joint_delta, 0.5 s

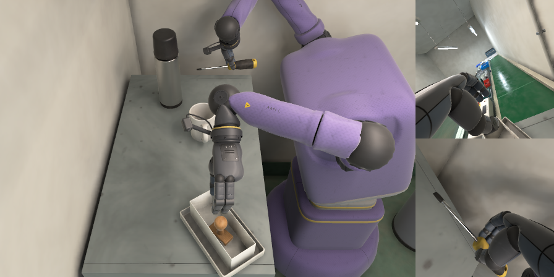R joints 160 13 -120 97 133 -110 139, 467 -140 82, -30 6 -95, 13 -99 -10, 19, tips 16 24 105, 26 58 106, 7 58 106. L joints 1 140 30 96 85 -113 121, 524 485 192, 11 34 -93, 20 -93 -31, 42, tips 17 -11 106, 26 -69 107, 7 -69 107. Torso joints 133. Camera 538 890 814, 1 -68 -74, -100 -1 0

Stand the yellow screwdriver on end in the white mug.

R507496593471414576456485t506526490i500481492m500490497 L501500500499500499499499t500501500i500500500m500500500 T499
